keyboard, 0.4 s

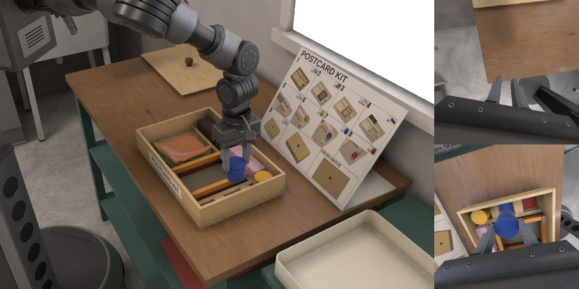R 45 709 901, 1 100 0, -86 1 -51, 48. L -523 637 1587, 26 97 4, 16 0 -99, 20. Base. Camera 842, 0 59 81, 100 0 0

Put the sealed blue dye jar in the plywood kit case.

R> d5 f52 s7 k1 x14
